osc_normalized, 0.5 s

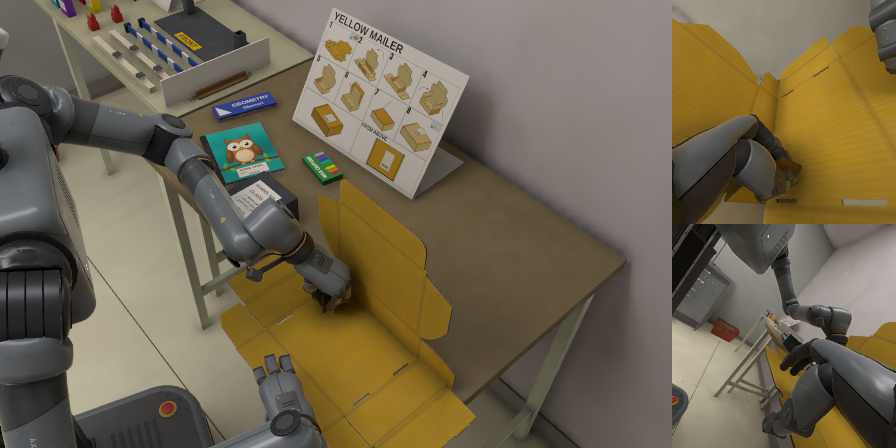R 347 -284 841, 5 50 -86, 7 86 51, 70, tips 17 6 124, 27 89 125, 6 94 125, -17 94 121. L 518 -140 842, 12 10 -99, -67 74 -1, 0, tips 18 -31 123, 23 -46 123, 6 -45 123, -14 -43 54. Base. Camera 231 -826 1833, 28 64 -72, 92 -40 0

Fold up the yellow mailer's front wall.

[0.060, 0.026, -0.108, 0.035, 0.002, 0.001, 0.13, 0.000, 0.042, 0.001, -0.005, -0.071, 0.000, 0.000, -0.094, 0.000, 0.009, -0.092, 0.000, 0.000, 0.000, 0.000, 0.000, 0.000, 0.000, 0.99, 0.000, 0.000, 0.000, 0.000, 0.000, 0.000, 0.000, 0.000, 0.000, 0.000, 0.000, 0.000, 0.000, 0.000, 0.000]
